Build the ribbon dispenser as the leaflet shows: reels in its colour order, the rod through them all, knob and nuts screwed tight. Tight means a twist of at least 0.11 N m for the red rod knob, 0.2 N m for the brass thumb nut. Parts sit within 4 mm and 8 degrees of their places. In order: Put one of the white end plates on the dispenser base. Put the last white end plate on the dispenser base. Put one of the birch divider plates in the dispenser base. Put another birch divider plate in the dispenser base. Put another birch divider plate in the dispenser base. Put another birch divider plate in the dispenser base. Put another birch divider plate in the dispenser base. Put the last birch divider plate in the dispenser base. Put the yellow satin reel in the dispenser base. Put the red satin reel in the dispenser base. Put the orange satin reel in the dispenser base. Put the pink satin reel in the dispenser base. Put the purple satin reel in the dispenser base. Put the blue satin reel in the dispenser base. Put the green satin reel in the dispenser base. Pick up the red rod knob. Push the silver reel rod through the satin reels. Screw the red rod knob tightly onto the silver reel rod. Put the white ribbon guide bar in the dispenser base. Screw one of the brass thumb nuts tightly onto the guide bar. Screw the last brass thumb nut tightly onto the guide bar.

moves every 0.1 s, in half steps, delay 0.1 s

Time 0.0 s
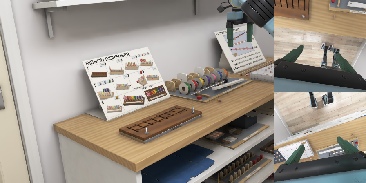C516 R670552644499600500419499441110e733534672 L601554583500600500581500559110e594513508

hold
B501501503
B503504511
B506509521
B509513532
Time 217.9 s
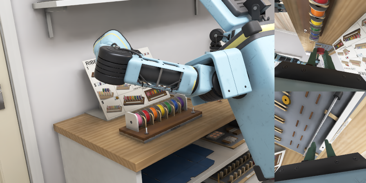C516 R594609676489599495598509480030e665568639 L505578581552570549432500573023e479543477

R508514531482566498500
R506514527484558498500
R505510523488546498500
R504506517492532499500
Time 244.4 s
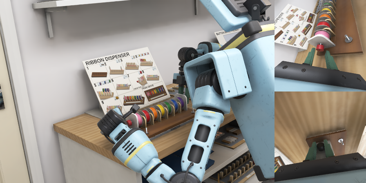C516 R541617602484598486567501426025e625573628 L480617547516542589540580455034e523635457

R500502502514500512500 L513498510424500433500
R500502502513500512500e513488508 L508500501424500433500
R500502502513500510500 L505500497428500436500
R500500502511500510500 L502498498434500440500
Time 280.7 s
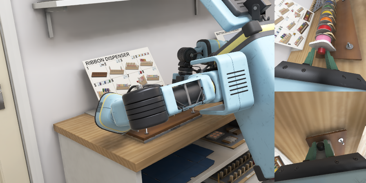C516 R541617602485598486567500426025e624564627 L482616549521550584547570447034e499562436

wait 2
R498502502500502500517 L498502500500498500506
hold
L500500500500500500500
hold
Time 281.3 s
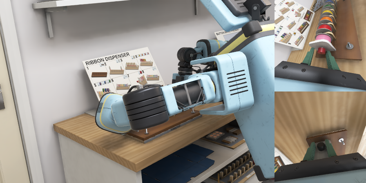C516 R540618602485598486567500426042e624564627 L482617549520550584547571447040e500562436

R500496498 L500498498
R502490500 L499496494
R504484503 L496492485
R505474505 L495486477
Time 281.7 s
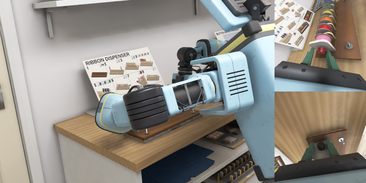C516 R541616602484598486567500425042e625563627 L482616548520550584547571447040e501562434

R505470505 L496484473e523506481
R503474505 L495488477e521514483
R502484502 L496492485e514510488
R500492502
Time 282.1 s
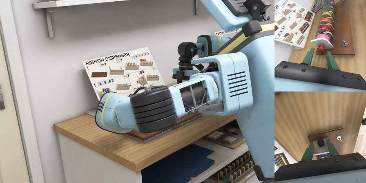C516 R542611603484598486567500425042e626560628 L481613543520550584547571447040e505564431

hold
hold
hold
R500492500 L500492498
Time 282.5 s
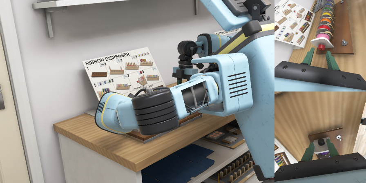C516 R542610603484598486567500425042e626560628 L480613543520550584547571447040e505564431

R500482500 L500480498
R500470500 L500462500
R500464500 L500448500
R500468500 L502442500
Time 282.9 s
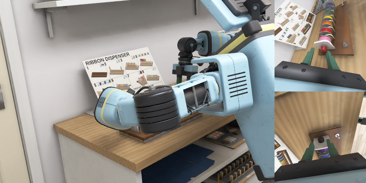C516 R542605603484598486567500425042e626557627 L480605542520550584547571447040e507562430

R500478500 L502442500
R500490500 L500456502
R500496500 L500472502
L500488500
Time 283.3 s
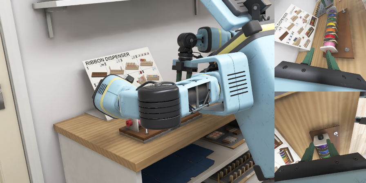C516 R542601603484598486567500425042e625556627 L481596543520550584547571447040e508560429

hold
hold
hold
B499500503
B496499513
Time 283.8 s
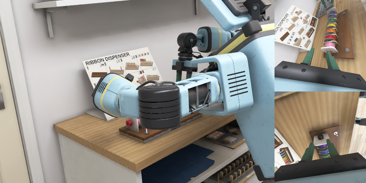C516 R541601603485598486567500426042e625556627 L480595542520550584547571447040e508560429

B492499528
B489499542
B485498554
B483498563
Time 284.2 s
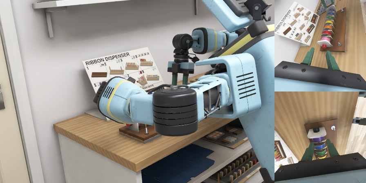C516 R535601592486598484574500432042e618556624 L480595526512550586552571452040e516560419

L502498500 B481497570
B480497573
B480497572
B481497569
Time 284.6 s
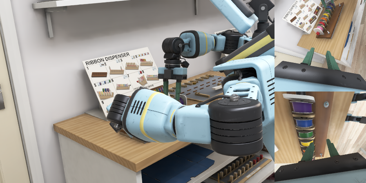C516 R524601562490598482587500452042e595556612 L486595485491550586562571465040e549560387

B483497563
B485498554
B489499542
B493499528
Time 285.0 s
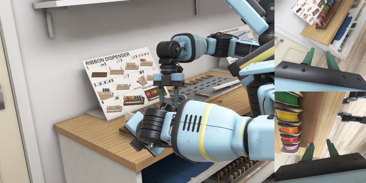C516 R521601540493598480594500467042e582556601 L496595457477550584567571476040e574560371

B496500514
hold
hold
hold
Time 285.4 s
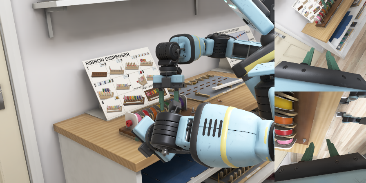C516 R520601537494598480595500469042e581556599 L498595454475550583567571478040e578560369

hold
hold
R505500509500496502500
R511502520502490502500
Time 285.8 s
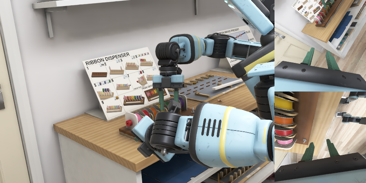C516 R520601537493598480595500470042e581556600 L498595454475550583567571478040e578560369

R523504536501480504500
R533504551501470506500
R543506571503462510500
R551508582504454513494
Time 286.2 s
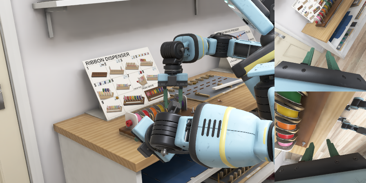C516 R527602548492598480599506490042e588557611 L498595454475550583567571478040e578560369

R555506586504450513500
R556506589505450511500
R554508588505450511500
R554508588504450513500
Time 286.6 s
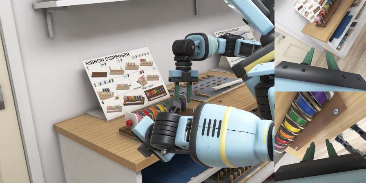C516 R538604565490598481596514523036e600560623 L498595454475550583567571478040e578560369

R554506588504450513500
R556508589505450511500
R556508589505450511500e589510541
R554506588504450513500
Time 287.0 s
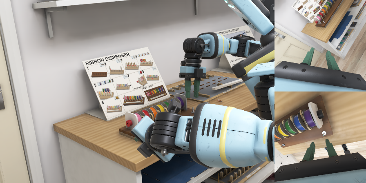C516 R551606587488597480576522561036e623565637 L498595454475550583567571478040e578560369

R554506588506448513500
R556508591506448513500
R554508588506450513500
R554508588506450513500
